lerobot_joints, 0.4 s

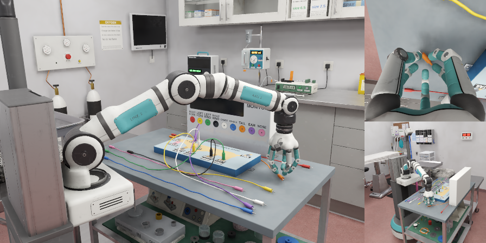R joints 20 56 52 0 72 -79, 731 -240 41, -1 -1 -100, 51 86 -1, 34, tips 0 -25 146, 23 -7 146, 14 20 146, -15 20 147, -24 -8 147. Torso joints 602. Base. Camera -259 -909 537, 59 77 -26, 79 -61 -2
{"j1.pos": 19.6, "j2.pos": 56.3, "j3.pos": 51.9, "j4.pos": -0.5, "j5.pos": 72.0, "j6.pos": -78.9, "grip.pos": 21, "thumb_x.pos": 0.0, "thumb_y.pos": -24.9, "thumb_z.pos": 146.4, "index_x.pos": 23.3, "index_y.pos": -7.4, "index_z.pos": 146.5, "middle_x.pos": 14.2, "middle_y.pos": 19.9, "middle_z.pos": 146.3, "ring_x.pos": -14.6, "ring_y.pos": 20.4, "ring_z.pos": 146.7, "little_x.pos": -23.7, "little_y.pos": -7.7, "little_z.pos": 146.5, "t1.pos": 602.2, "forward.pos": 0.0, "left.pos": 0.0, "turn_left.pos": 0.0}

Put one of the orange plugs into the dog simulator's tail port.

{"j1.pos": 19.5, "j2.pos": 57.6, "j3.pos": 53.1, "j4.pos": -0.5, "j5.pos": 69.4, "j6.pos": -79.1, "grip.pos": 16, "thumb_x.pos": 0.0, "thumb_y.pos": -19.9, "thumb_z.pos": 146.4, "index_x.pos": 18.3, "index_y.pos": -6.4, "index_z.pos": 146.5, "middle_x.pos": 12.2, "middle_y.pos": 15.9, "middle_z.pos": 146.3, "ring_x.pos": -11.5, "ring_y.pos": 16.3, "ring_z.pos": 146.7, "little_x.pos": -18.7, "little_y.pos": -6.7, "little_z.pos": 146.5, "t1.pos": 602.3, "forward.pos": -0.1, "left.pos": 0.0, "turn_left.pos": 0.0}
